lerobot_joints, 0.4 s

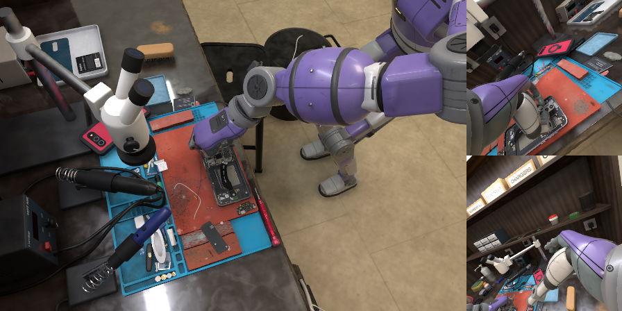R joints 83 52 -10 120 -105 67 -106, 546 -156 328, 21 85 -47, 98 -17 13, 96, tips 15 -12 123, 21 106 124, 4 106 125, -13 107 122. L joints -31 133 45 105 61 -40 70, 593 209 23, -3 0 -100, -100 10 3, 6, tips 18 -32 107, 18 -61 108, 6 -44 63, -10 -43 56. Torso joints 281. Camera 692 598 676, -18 -48 -86, -95 32 1
{"right_j1.pos": 83.1, "right_j2.pos": 51.7, "right_j3.pos": -10.2, "right_j4.pos": 120.1, "right_j5.pos": -105.2, "right_j6.pos": 67.4, "right_j7.pos": -106.3, "right_grip.pos": 100, "right_thumb_x.pos": 14.9, "right_thumb_y.pos": -12.0, "right_thumb_z.pos": 123.1, "right_index_x.pos": 21.1, "right_index_y.pos": 105.6, "right_index_z.pos": 124.2, "right_middle_x.pos": 3.9, "right_middle_y.pos": 106.3, "right_middle_z.pos": 125.3, "right_ring_x.pos": -12.5, "right_ring_y.pos": 106.7, "right_ring_z.pos": 121.6, "left_j1.pos": -31.4, "left_j2.pos": 133.2, "left_j3.pos": 45.5, "left_j4.pos": 104.8, "left_j5.pos": 61.0, "left_j6.pos": -39.9, "left_j7.pos": 69.5, "left_grip.pos": 6, "left_thumb_x.pos": 18.2, "left_thumb_y.pos": -31.5, "left_thumb_z.pos": 106.9, "left_index_x.pos": 18.3, "left_index_y.pos": -60.5, "left_index_z.pos": 108.0, "left_middle_x.pos": 6.4, "left_middle_y.pos": -44.4, "left_middle_z.pos": 63.2, "left_ring_x.pos": -10.1, "left_ring_y.pos": -42.7, "left_ring_z.pos": 55.5, "t1.pos": 280.8}

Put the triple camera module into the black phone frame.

{"right_j1.pos": 83.2, "right_j2.pos": 51.8, "right_j3.pos": -10.2, "right_j4.pos": 120.1, "right_j5.pos": -105.2, "right_j6.pos": 67.4, "right_j7.pos": -106.2, "right_grip.pos": 100, "right_thumb_x.pos": 14.9, "right_thumb_y.pos": -12.0, "right_thumb_z.pos": 123.1, "right_index_x.pos": 21.1, "right_index_y.pos": 105.6, "right_index_z.pos": 124.2, "right_middle_x.pos": 3.9, "right_middle_y.pos": 106.3, "right_middle_z.pos": 125.3, "right_ring_x.pos": -12.6, "right_ring_y.pos": 106.7, "right_ring_z.pos": 121.6, "left_j1.pos": -31.6, "left_j2.pos": 132.8, "left_j3.pos": 45.7, "left_j4.pos": 106.0, "left_j5.pos": 59.2, "left_j6.pos": -41.6, "left_j7.pos": 72.9, "left_grip.pos": 0, "left_thumb_x.pos": 18.3, "left_thumb_y.pos": -34.9, "left_thumb_z.pos": 104.1, "left_index_x.pos": 19.1, "left_index_y.pos": -55.3, "left_index_z.pos": 105.6, "left_middle_x.pos": 6.5, "left_middle_y.pos": -44.4, "left_middle_z.pos": 63.1, "left_ring_x.pos": -10.0, "left_ring_y.pos": -42.3, "left_ring_z.pos": 56.1, "t1.pos": 280.8}
